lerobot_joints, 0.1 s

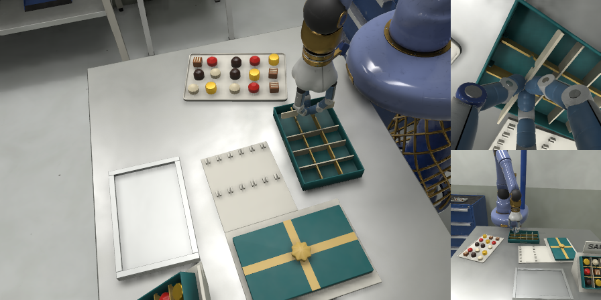R joints -5 20 25 129 -15 33 -55, 364 162 959, 0 0 -100, -12 99 0, 0, tips 0 -9 147, 5 4 146, -6 4 146. Torso joints 595. Camera 581 743 1657, -2 -58 -82, -99 12 -6
{"j1.pos": -5.5, "j2.pos": 19.9, "j3.pos": 25.3, "j4.pos": 129.3, "j5.pos": -15.4, "j6.pos": 33.5, "j7.pos": -54.8, "grip.pos": 0, "thumb_x.pos": 0.0, "thumb_y.pos": -9.0, "thumb_z.pos": 146.7, "index_x.pos": 5.4, "index_y.pos": 4.2, "index_z.pos": 145.8, "middle_x.pos": -6.1, "middle_y.pos": 4.1, "middle_z.pos": 145.7, "t1.pos": 595.0}

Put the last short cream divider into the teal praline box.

{"j1.pos": -9.0, "j2.pos": 19.2, "j3.pos": 23.2, "j4.pos": 130.3, "j5.pos": -18.9, "j6.pos": 31.9, "j7.pos": -50.1, "grip.pos": 0, "thumb_x.pos": 0.0, "thumb_y.pos": 4.7, "thumb_z.pos": 139.2, "index_x.pos": -9.4, "index_y.pos": -5.5, "index_z.pos": 134.9, "middle_x.pos": 8.2, "middle_y.pos": -5.2, "middle_z.pos": 135.6, "t1.pos": 595.0}
